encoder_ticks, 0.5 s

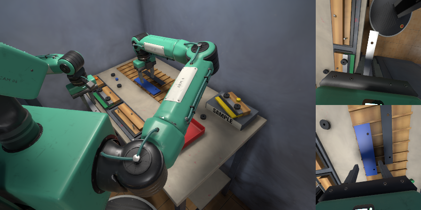R joints 101 20 -104 76 -77 83 5, 682 -78 74, -1 -1 -100, 76 -65 0, 61. L joints 93 37 -80 129 99 -98 -37, 406 112 118, 0 0 -100, -77 64 0, 21. Torso joints 551. Base. Camera -114 -359 652, 70 21 -68, 21 -97 -9
3202,2271,862,2914,1171,2992,2101,61,3101,2472,1142,3521,3173,933,1626,21,551,0,0,2048

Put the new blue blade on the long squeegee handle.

3187,2265,856,2906,1159,2975,2101,61,3101,2544,1146,3543,3180,929,1581,12,550,0,0,2048
